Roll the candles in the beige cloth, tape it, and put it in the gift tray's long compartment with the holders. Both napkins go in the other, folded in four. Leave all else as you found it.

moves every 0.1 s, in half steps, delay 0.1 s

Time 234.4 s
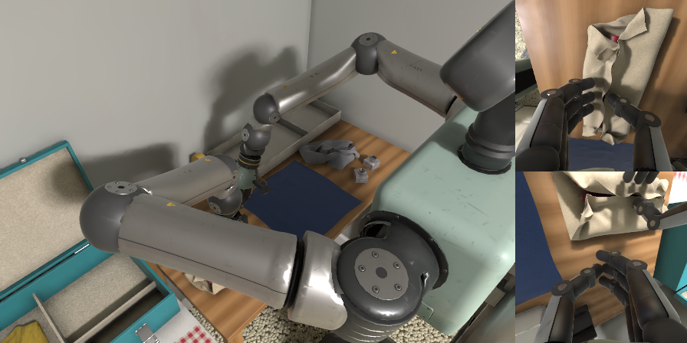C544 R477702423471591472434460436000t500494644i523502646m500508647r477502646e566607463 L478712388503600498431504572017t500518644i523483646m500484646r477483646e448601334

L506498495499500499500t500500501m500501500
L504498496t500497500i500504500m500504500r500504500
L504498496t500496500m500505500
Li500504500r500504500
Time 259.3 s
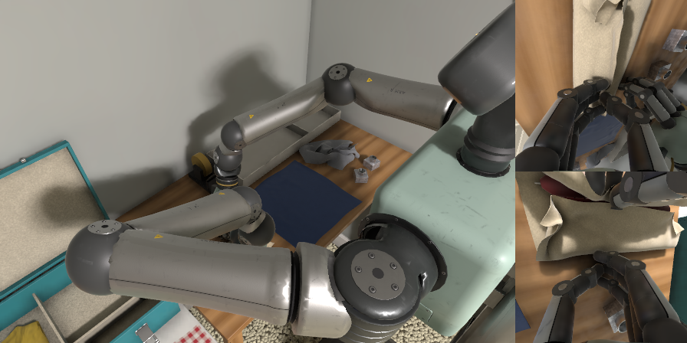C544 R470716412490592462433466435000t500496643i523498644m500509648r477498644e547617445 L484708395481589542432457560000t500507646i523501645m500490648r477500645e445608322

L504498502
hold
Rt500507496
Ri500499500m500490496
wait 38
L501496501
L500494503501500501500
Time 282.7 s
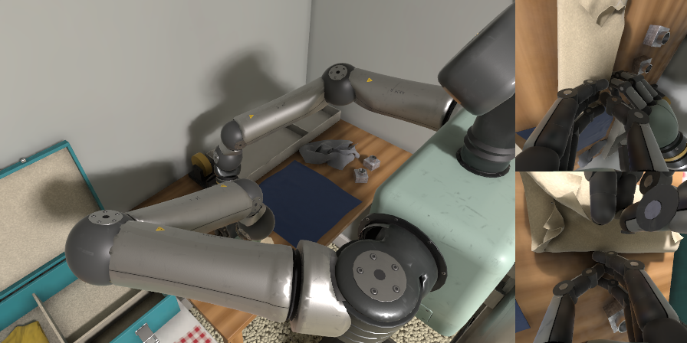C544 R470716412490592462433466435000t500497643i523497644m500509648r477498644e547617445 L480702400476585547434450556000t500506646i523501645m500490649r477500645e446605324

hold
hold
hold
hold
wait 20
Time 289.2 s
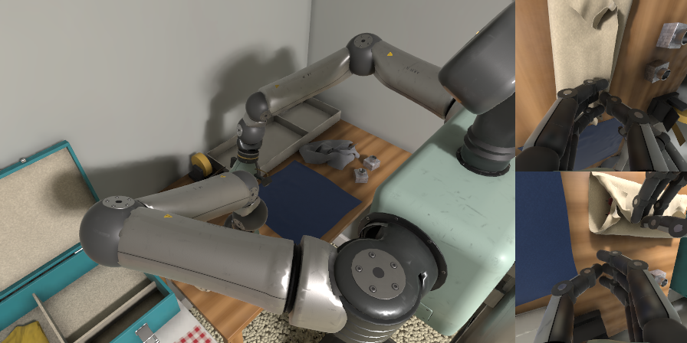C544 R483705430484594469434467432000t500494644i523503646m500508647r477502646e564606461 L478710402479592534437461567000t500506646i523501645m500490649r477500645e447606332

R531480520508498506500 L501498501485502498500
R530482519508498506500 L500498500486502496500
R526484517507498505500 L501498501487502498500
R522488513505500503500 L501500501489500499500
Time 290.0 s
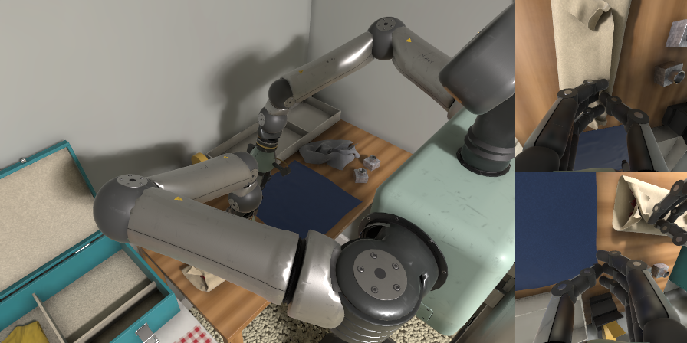C544 R492700438478595478438469428000t500494644i523502646m500508647r477502646e576600468 L478711402483597518438476575000t500506646i523501645m500490649r477500645e450604339

hold
hold
hold
hold
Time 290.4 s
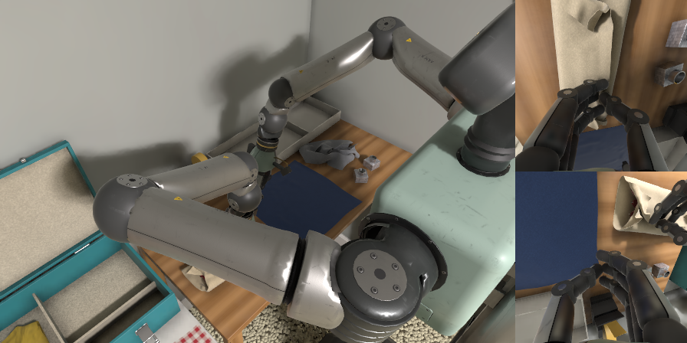C544 R493700438478595478438469428000t500494644i523502646m500508647r477502646e576600468 L478711402483597518438476575000t500506646i523501645m500490649r477500645e450603339

hold
R500500494 L500498497
hold
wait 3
R504498502 L501500499499500499500
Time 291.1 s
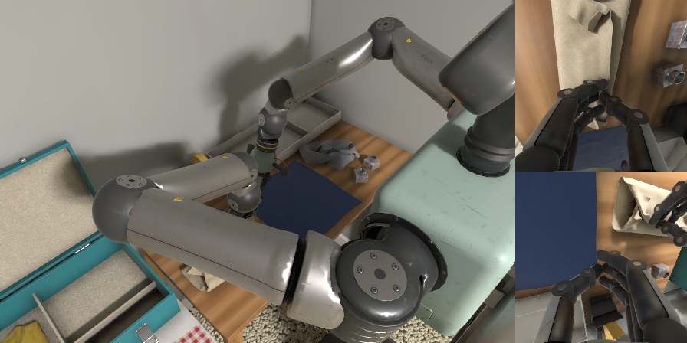C544 R492700437478595478438469428000t500494644i523502646m500508647r477502646e576601468 L478711402483597518438476575000t500506646i523501645m500490649r477500645e450603339

R507498505 L501502499497500497500
R514498509 L501502499497500497500e503498506
R519496512501500499500 L503500497496500498500
R525496516 L504500496496500498500
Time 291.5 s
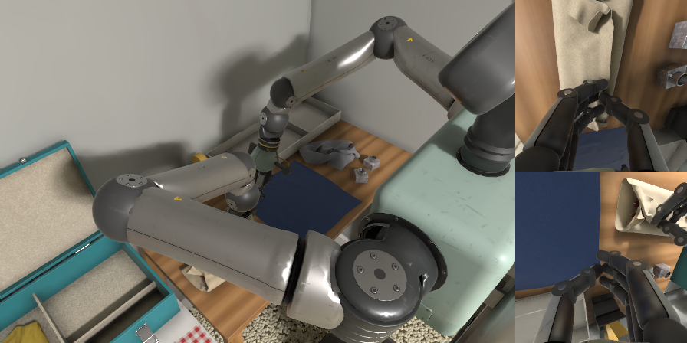C544 R494700439478595478438469428000t500494644i523502646m500508647r477502646e577600469 L478711402485598516438478575000t500506646i523501645m500490649r477500645e450603339

R527496518501500499500 L504500496497500497500
R531496520e518488505 L506500495497502497500
R533496522501500499500t500501499e522488507 L508498491497502497500
R534498523503500497500 L509498489
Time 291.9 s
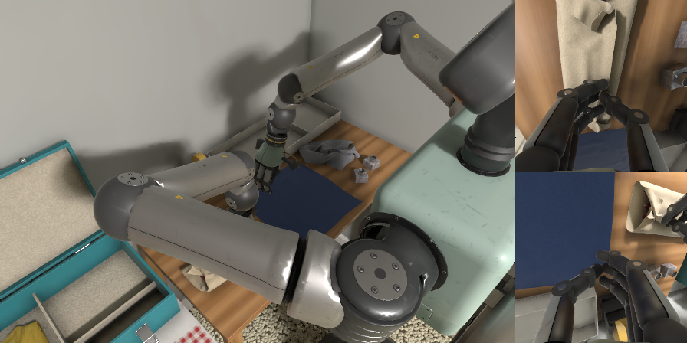C544 R500699443479596479437471428000t500494644i523502646m500508647r477502646e582598471 L479712401487598513438482576000t500506645i523501645m500490649r477500645e450603340

R537498526503500497500 L509498489
R535496525m500497499 L508500491499502499500
R535496525501500499500 L508500491
R535496525503500497500 L509498489
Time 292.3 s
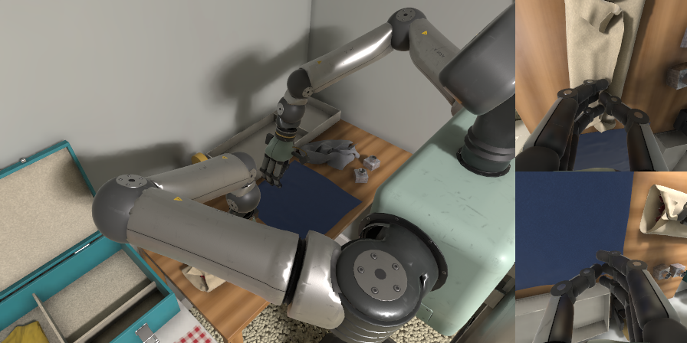C544 R507699449480596481437473427000t500493644i523502646m500508647r477502646e589597473 L480712399488599513438483577000t500506645i523501645m500490649r477500645e450603339

R536498522 L509498489r500501500
R531498520501500499500 L509496489
R529496520501500499500 L509498489
R523496517t500502499m500496499 L506498492
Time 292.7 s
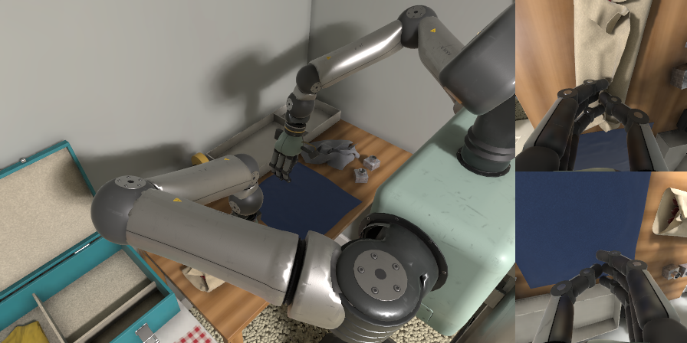C544 R514699454481597482437474427000t500493644i523502646m500508647r477502646e595597475 L482711397489599512438483577000t500506645i523501645m500490649r477501645e450603338

R519498512501500499500
R514498506 L502498496t500495497i500498500m500509497r500498500
R510498505501500499500 Lt500497498i500496500m500508497r500496500
L501498499t500503499i500491501m500503497r500491501
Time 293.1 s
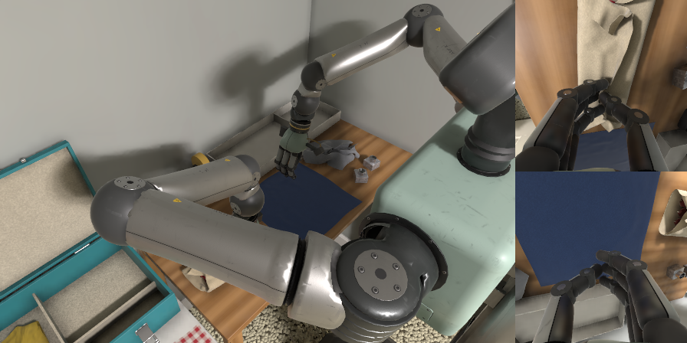C544 R518698457482597483437475427000t500494644i523502646m500508647r477502646e599596476 L483711396489599512438483577000t500506645i523501645m500490649r477501645e449603338

Lt500507499i500489501m500499497r500489501
L501496499t500508499
Lt500507500m500497499
L501498499t500503500m500498500
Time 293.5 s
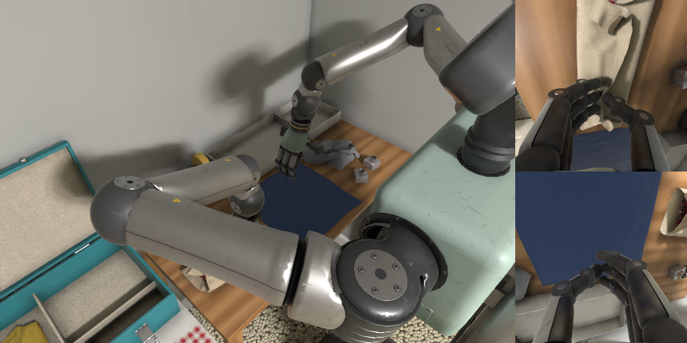C544 R518698458482597483437476427000t500494644i523502646m500508647r477502646e599596476 L483711396489599512438483577004t500512644i523490646m500490646r477490646e450603338

Li500497500m500498500r500497500
hold
L500496500t500502500i500497500m500497500r500497500
hold
L500496500t500503500i500498500r500498500
L500494500i500498500m500498500r500498500
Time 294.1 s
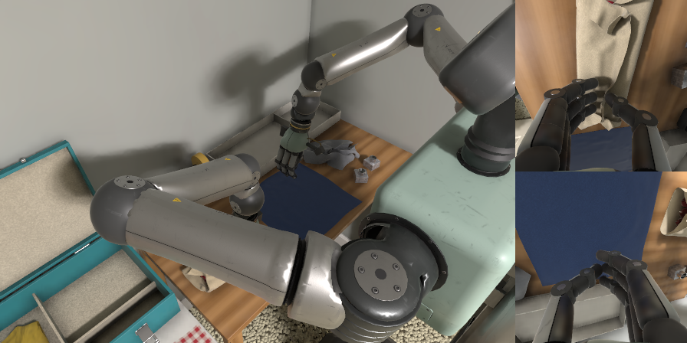C544 R518698457482597483437476427000t500494644i523502646m500508647r477502646e599596476 L483711396489599512438483577011t500515645i523487646m500486646r477487646e450603338

L499490501501500501500t500502500i500497500m500498500r500497500
L498482504504498504500t500502500m500497500
L498476507505498506500t500502500i500498500r500498500
L498470510507498507500t500503500i500498500m500497500r500498500
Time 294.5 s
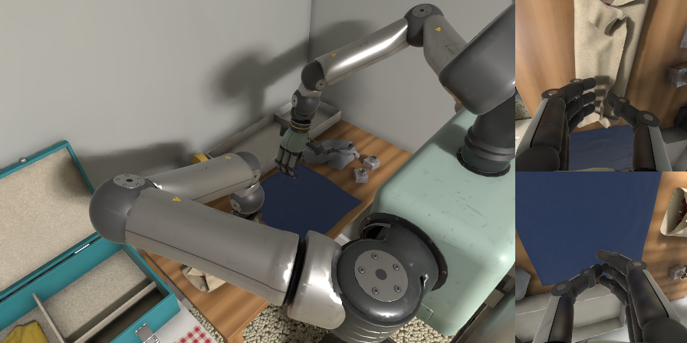C544 R518698457482597483437476427000t500494644i523502646m500508647r477502646e599596476 L482709397488598513438482577015t500517645i523484646m500485646r477484646e450602338

L497464511509498508500i500498500r500498500
L497464511509496508500t500503500i500497500m500498500r500497500
L495468510508496506500m500498500e507478505
L497476508505498506500t500503500i500497500m500498500r500497500
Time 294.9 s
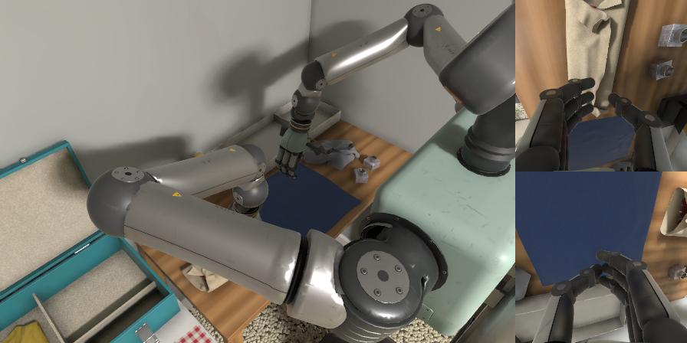C544 R518698458482597483437476427000t500494644i523502646m500508647r477502646e599596476 L481702399482597519438474574020t500520645i523482646m500482646r477482646e450598338

L498482504504500504500
hold
L500496500
hold
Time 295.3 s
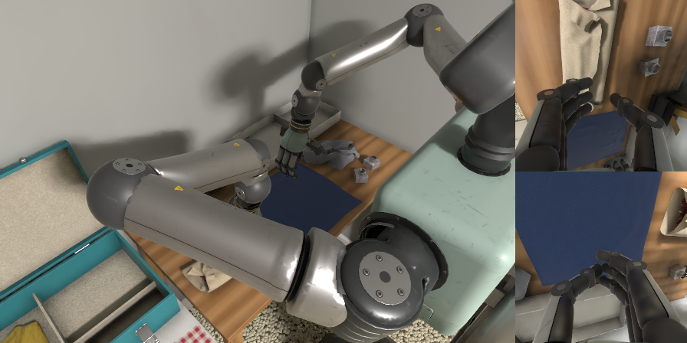C544 R518698458482597483437476427000t500494644i523502646m500508647r477502646e599596476 L480698401479595522438469572025t500522645i523479646m500480646r477479646e451595338

hold
L503500492501500501500
L505504485504500504500
L506508476507500507500
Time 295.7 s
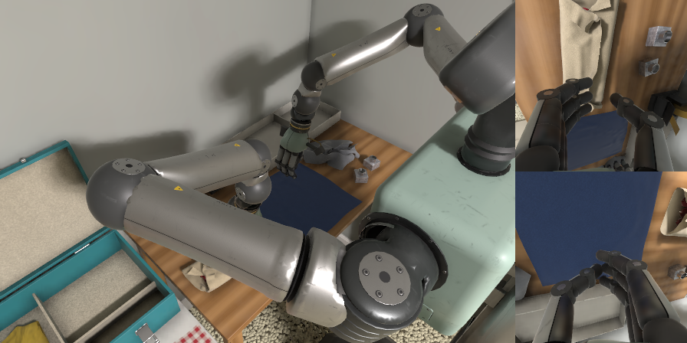C544 R518698458482597483437476427000t500494644i523502646m500508647r477502646e599596476 L481698401478595522438469572025t500523645i523479646m500480646r477479646e451595338

L507512469508502509500m500499500
L509514465509504510500
L512518462511504512500
L513520464511502512500
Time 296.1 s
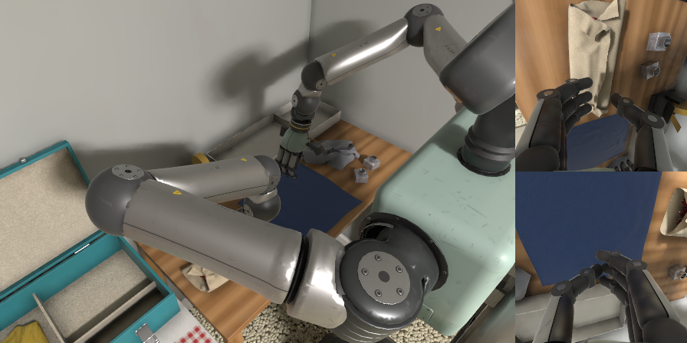C544 R518698457482597483437476427000t500494644i523502646m500508647r477502646e599596476 L482701394472591529442460571026t500523645i523479646m500479646r477479646e450597337

L510518469509502510500
L508518476509500510500
L508518482508500509500
L509522486507500507500
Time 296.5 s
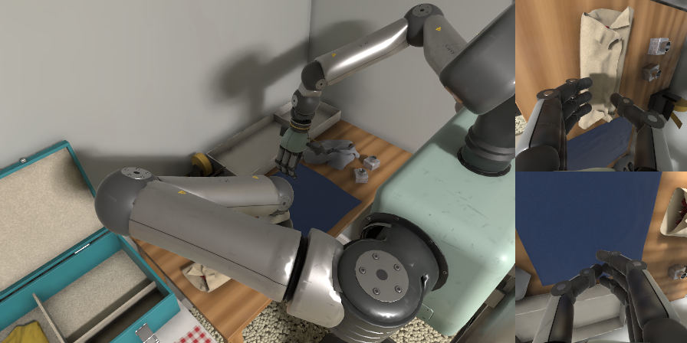C544 R518698457482597483437476427000t500494644i523502646m500508647r477502646e599596476 L484705388465587536446450568026t500523645i523479646m500479646r477479646e451601341

L508524488505500506500
Rt500503500 L506526489507500505500
L506524492508500506500
L506522492505500506500e515524529
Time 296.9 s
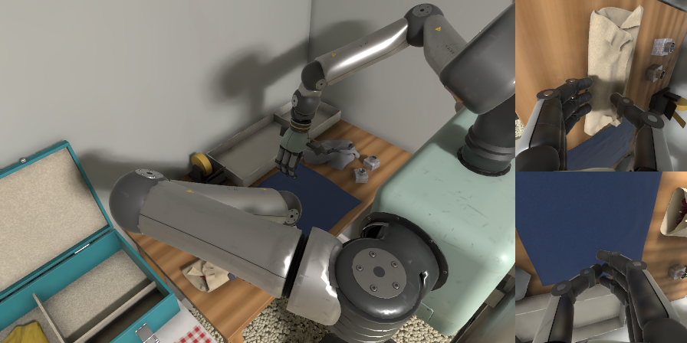C544 R518698458482597483437476427000t500494644i523502646m500508648r477502646e599596476 L485711386461583540448445565026t500523645i523479646m500479646r477479646e452608346

Rt500502499 L506518495504500504500e513518523
Ri500501500 L504510496
L503504497
L499500501
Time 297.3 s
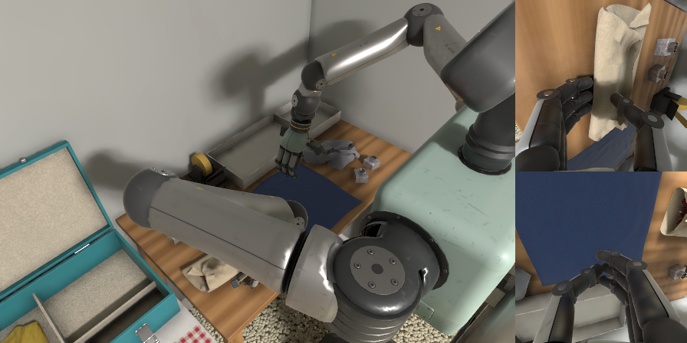C544 R518698458482597483437476427000t500494644i523502646m500508648r477502646e599596476 L485714386459581542450442564026t500523645i523479646m500479646r477479646e455612352

L496498504
L493496507
L494496508
L494496508
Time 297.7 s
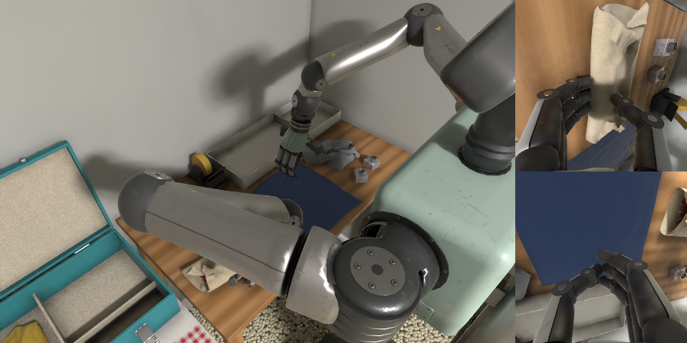C544 R518698457482597483437476427000t500494644i523503646m500508648r477502646e599596476 L484714387459581542450442564026t500523645i523479646m500479646r477479646e454611349

L495496507
L497494505
L498492504499500499500
L500490503497500497500
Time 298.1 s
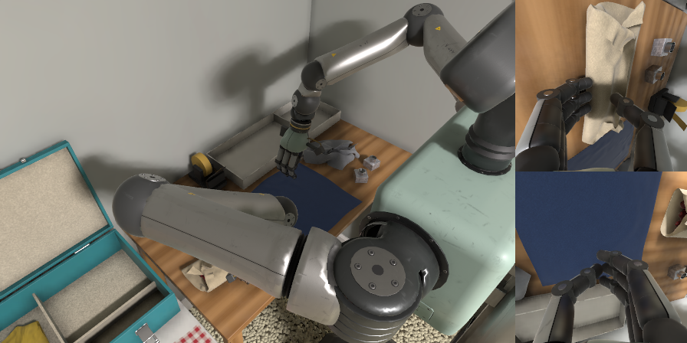C544 R518698457482597483437476427000t500494644i523503646m500508648r477502646e599596476 L483714389459581542450442564026t500523645i523479646m500479646r477478646e453610347

L498488504497500497500
L498488504497500497500
L497490503497500497500
L496490504497500497500
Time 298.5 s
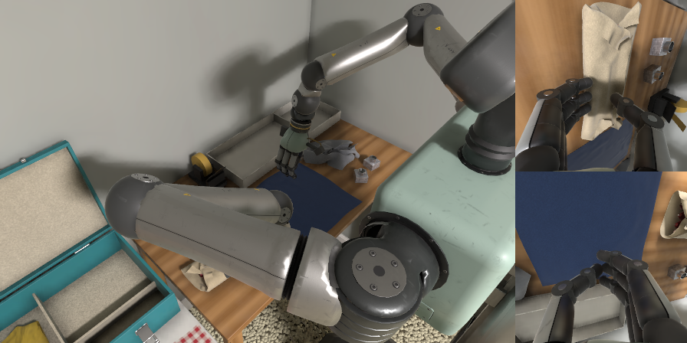C544 R518698457482597483437476427000t500494644i523503646m500508648r477502646e599596476 L482711390461583540449445566026t500523645i523479646m500479646r477478646e451608344

Ri500499500 L495490507497500497500
L495492507497500497500
L494490508
L492484512
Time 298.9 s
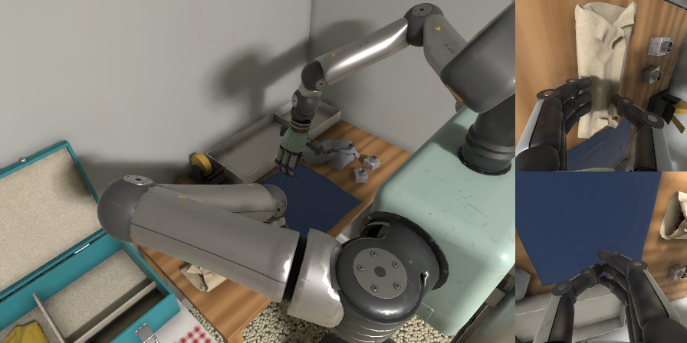C544 R518698457482597483437476427000t500494644i523502646m500508648r477502646e599596476 L480710391463585538448447567026t500523645i523479646m500479646r477478646e450606341

L493476517500500500500
L493470519
L492464524
L493464525
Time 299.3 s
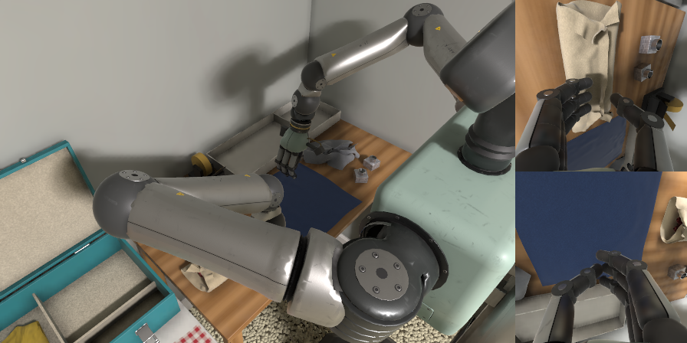C544 R518698457482597483437476427000t500494644i523502646m500508648r477502646e599596476 L478704396463585538448447567026t500523645i523479646m500479646r477478646e450602340

L496472520
L498480513
L498490504
Le503492500
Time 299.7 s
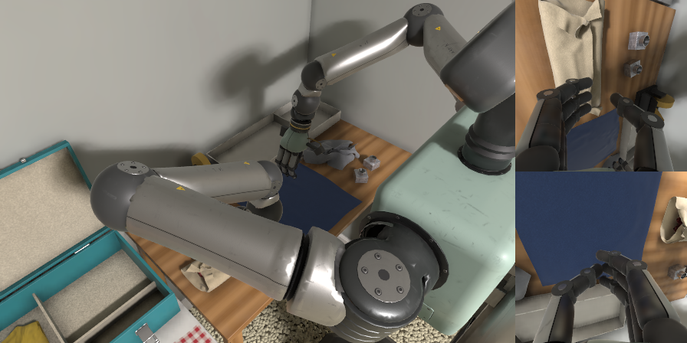C544 R518698458482597483437476427000t500494644i523502646m500508648r477502646e599596476 L477699400463585538448448567026t500523645i523479646m500479646r477478646e451597340

hold
hold
hold
L503494506
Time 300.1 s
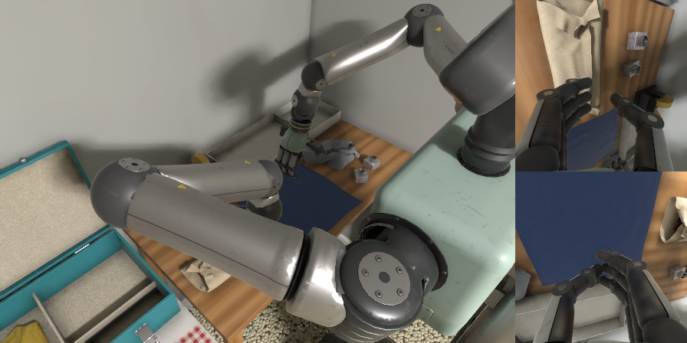C544 R518698457482597483437476427000t500494644i523502646m500508648r477502646e599596476 L477699400463585538448447567026t500523645i523479646m500479646r477478646e451596340

L505488514501498501500
L506478527504498502500
L508470539504496502500
L507466550504496502500
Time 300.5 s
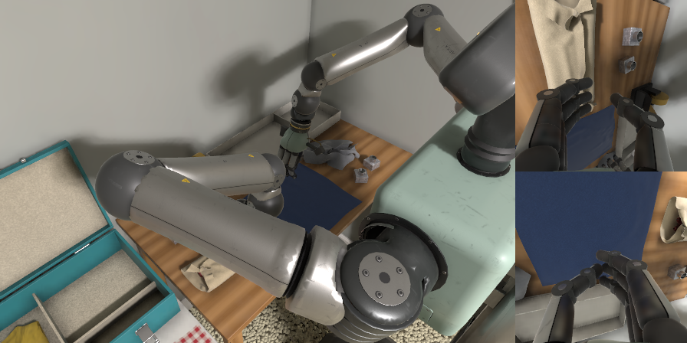C544 R518698457482597483437476427000t500494644i523502646m500508648r477502646e599596476 L478696405462584539447446565026t500523645i523479646m500479646r477478646e453595342

L508466554507496502500
L508464560507496502500
L505468560505496503500
L503476557505496503500
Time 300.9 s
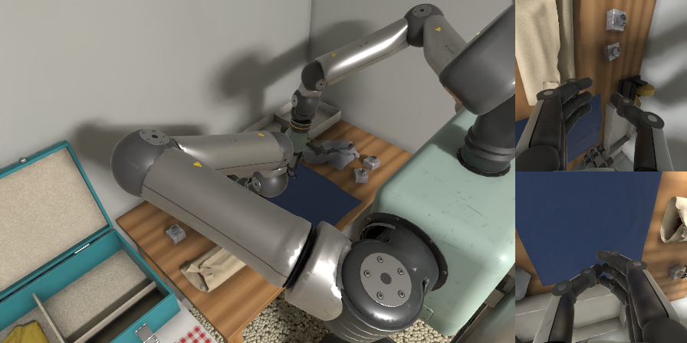C544 R518698458482597483437476427000t500494644i523502646m500508648r477502646e599596476 L479689416460582541446443562026t500523645i523479646m500479646r477478646e457591350

L501482552507498502500
L495490548
L490496549504500502500
L487498552505498503500e513506523
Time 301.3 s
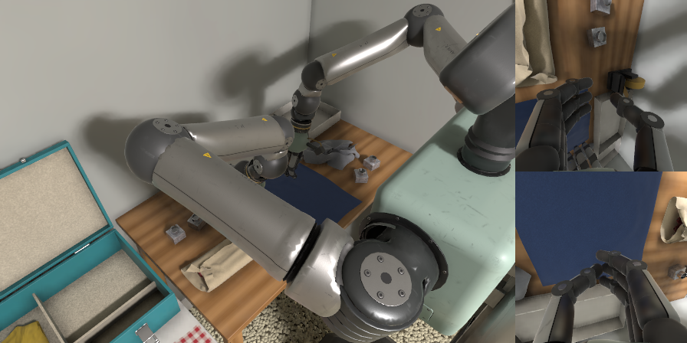C544 R518698458482597483437476427000t500494644i523502646m500508648r477502646e599596476 L479686428458580543445440559026t500523645i523479646m500479646r477478646e461590355

L486498556e516502524
L484498554503500503500e513506521
L483498553503500503500
L482496546504500502500
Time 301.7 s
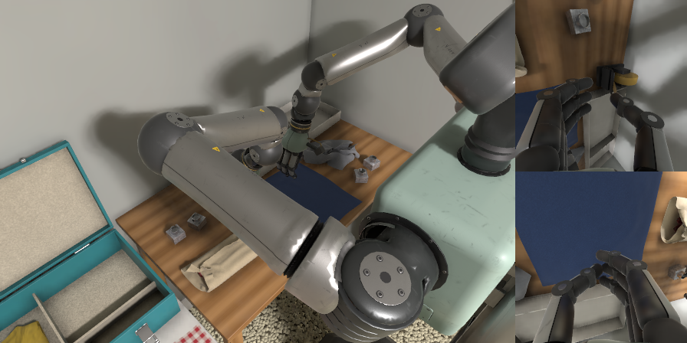C544 R518698458482597483437476427000t500494644i523502646m500508648r477502646e599596476 L475686442456578545446437557026t500523645i523479646m500479646r477478646e464591360

L485498537
L489498526503500500500
L493498517
L498498507
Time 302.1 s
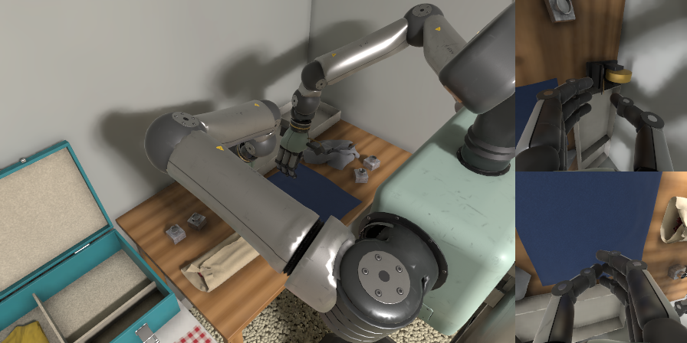C544 R518698458482597483437476427000t500494644i523502646m500508648r477502646e599596476 L472686450456577546447436556026t500523645i523479646m500479646r477478646e466593363

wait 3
L500498497
hold
hold
L499498496
hold
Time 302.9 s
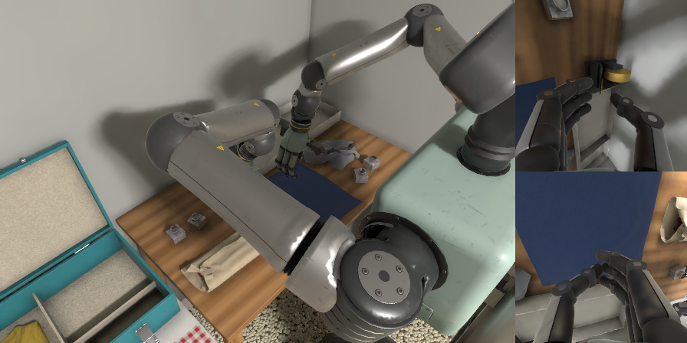C544 R518698458482597483437476427000t500494644i523502646m500508648r477502646e599596476 L471685451456577546447436555026t500523645i523479646m500479646r477478646e466594364

hold
hold
L500500500
L498504504t500496499i500502500m500501500r500502500
L498508507t500499500i500501500r500501500
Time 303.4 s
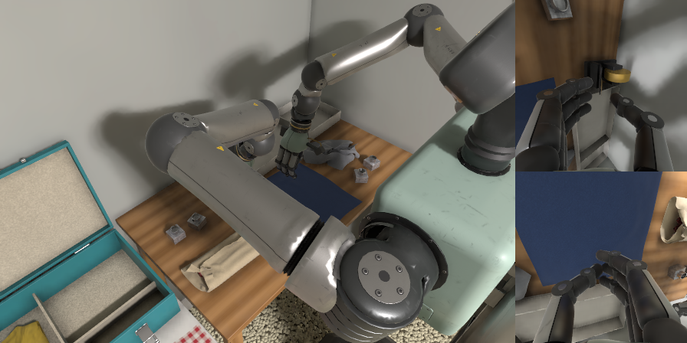C544 R518698458482597483437476427000t500494644i523502646m500508648r477502646e599596476 L471686451456577546447436555026t500523645i523479646m500479646r477478646e466594363

L497510508t500496500i500504500m500504500r500504500
L495510510t500499500i500501500m500501500r500501500
L495508510t500495499i500502500m500502500r500502500
L495508507t500499500i500502500r500502500
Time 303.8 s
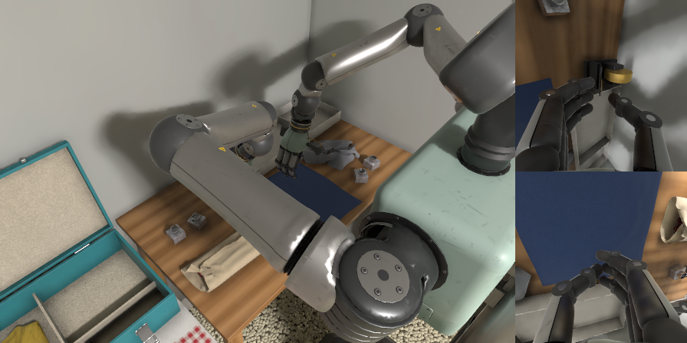C544 R518698458482597483437476427000t500494644i523502646m500508648r477502646e599596476 L470688453456577546447436555021t500520644i523481646m500481646r477481646e466596365

L496508504t500496500i500504500m500504500r500504500
L496506501t500497501i500504500r500504500
L496506501i500504500m500504500r500504500
L497504500t500497500i500504500m500504500r500504500
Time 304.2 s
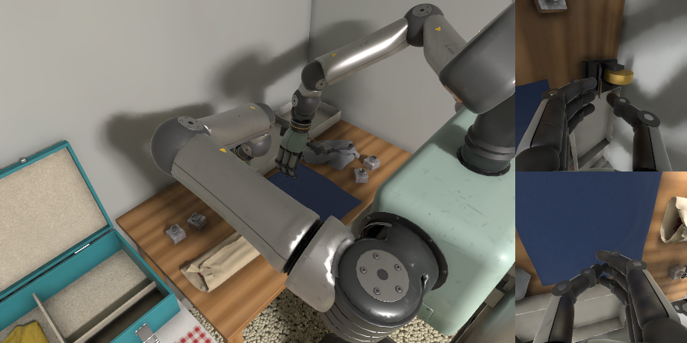C544 R518698458482597483437476427000t500494644i523502646m500508648r477502646e599596476 L469690455456577546447436555015t500517645i523485646m500484646r477484646e467597366

L499502501i500501500m500501500r500501500
Lt500495498i500502499m500502499r500502499
Lt500498500i500502500m500502500r500502500
Lt500499500i500501500m500500501r500501500
Lt500497499i500502500m500501500r500502500
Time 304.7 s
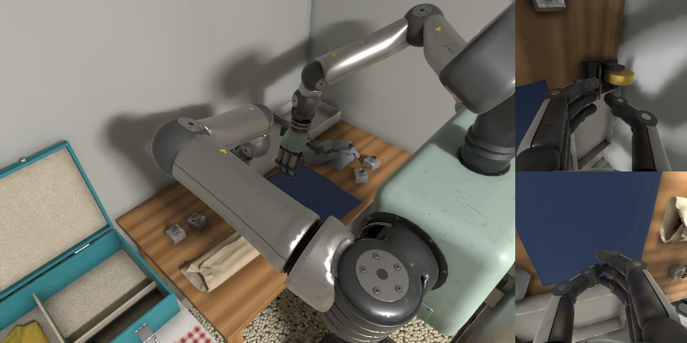C544 R518698458482597483437476427000t500494644i523502646m500508648r477502646e599596476 L469691455456577546447436555009t500513644i523488646m500487646r477487646e467598366

Lt500500501i500501501m500501501
Lt500499500i500500501m500501500r500500501
Rm500497498 Lt500497499i500502499m500503499r500501499
Lt500501501i500501500m500501500r500499501
Lt500497499i500503499m500502499r500502499
Lt500501501i500500501m500500501r500500501
Lt500499500i500501500m500501500
Rm500496499 Lt500497499i500501500m500502500r500502500
Lt500498501i500503500
Lt500496501i500505500m500505500r500505500
Lt500497501r500505500
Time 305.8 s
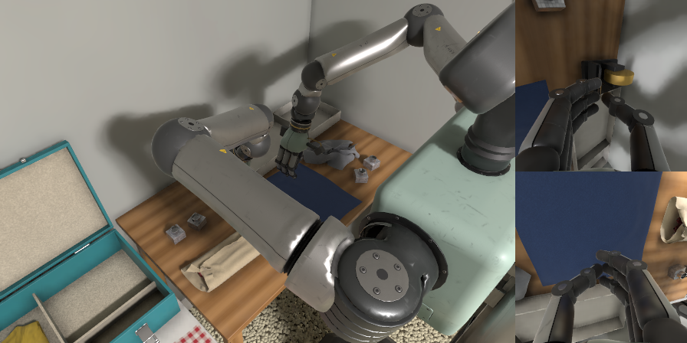C544 R518698458482597483437476427000t500494644i523502646m500508647r477502646e599596476 L469691455456577546447436555002t500510644i523491646m500490646r477490647e467598366

Lt500495500i500505500m500505500r500505500
Lt500494500i500505500m500506500r500505500
Lt500493499i500505500r500505500
Lt500497499i500501500m500503499r500501500
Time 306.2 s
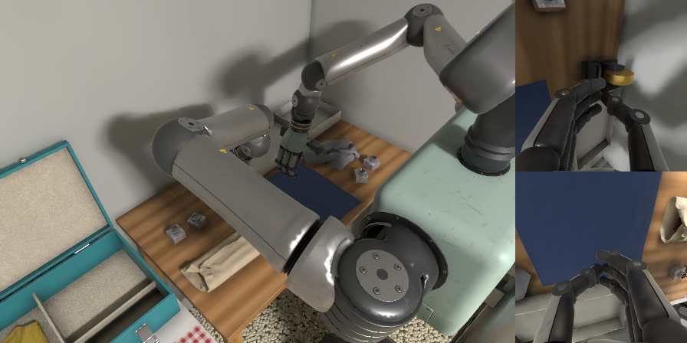C544 R518698458482597483437476427000t500494644i523502646m500508648r477502646e599596476 L469691455456577546447436555000t500508646i523497647m500492648r477496647e467598366

Lt500492496i500503499m500508497r500503499
Lt500487494i500505498m500510496r500505498
Lt500485493i500506497m500512495r500506497
hold
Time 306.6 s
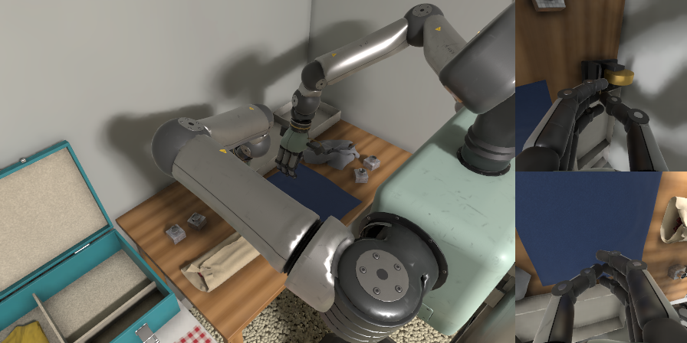C544 R518698458482597483437476427000t500494644i523502646m500508648r477502646e599596476 L469691455456577546447436555000t500506646i523501646m500491649r477500646e467598366

Lr500502499
hold
hold
hold
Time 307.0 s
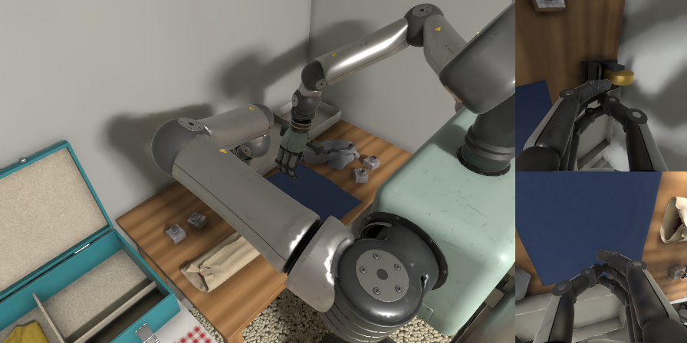C544 R518698458482597483437476427000t500494644i523502646m500508648r477502646e599596476 L469691455456577546447436555000t500503645i523505644m500489649r477503644e467598366

hold
Lt500490495
hold
hold
hold
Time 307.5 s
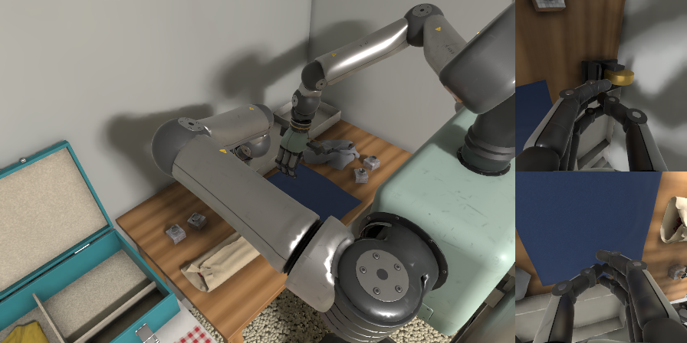C544 R518698458482597483437476427000t500494644i523502646m500508648r477502646e599596476 L469691455456577546447436555000t500503645i523505644m500489649r477503644e467598366

hold
hold
hold
hold
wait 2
